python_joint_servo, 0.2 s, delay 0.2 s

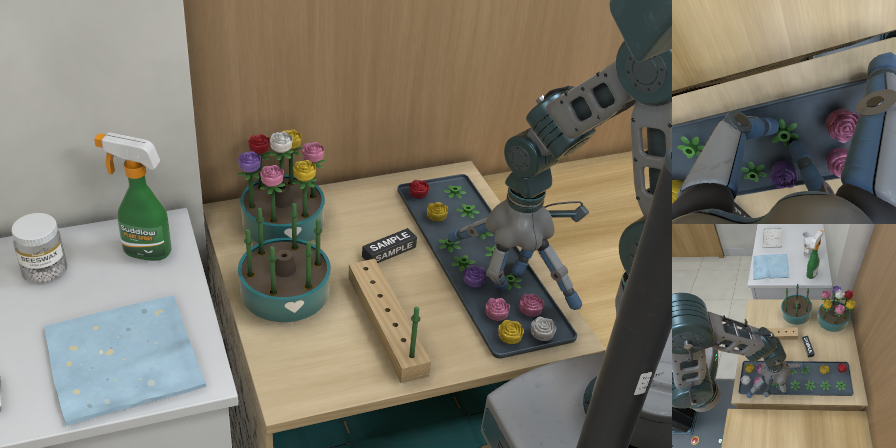R joints 34 -56 11 139 0 29 -99, 437 5 22, 0 0 -100, -51 86 0, 27, tips 0 -23 157, 124 0 138, 0 23 158, -124 0 138. Torso joints 534. Base. Camera -561 643 1059, 74 -24 -63, -29 -96 2
arm.servo_j([0.590, -0.979, 0.197, 2.433, 0.004, 0.509, -1.720])
arm.gripper.move(0.027)
arm.move_thumb(0.000, -0.023, 0.157)
arm.move_index(0.124, 0.000, 0.138)
arm.move_middle(0.000, 0.023, 0.158)
arm.move_ring(-0.124, 0.000, 0.138)
torso.move(0.534)
base.move(0.000, 0.000, 0.000)

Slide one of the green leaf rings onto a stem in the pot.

arm.servo_j([0.590, -0.979, 0.199, 2.434, 0.004, 0.508, -1.721])
arm.gripper.move(0.017)
arm.move_thumb(0.000, -0.018, 0.156)
arm.move_index(0.122, 0.000, 0.139)
arm.move_middle(0.000, 0.018, 0.156)
arm.move_ring(-0.123, 0.000, 0.139)
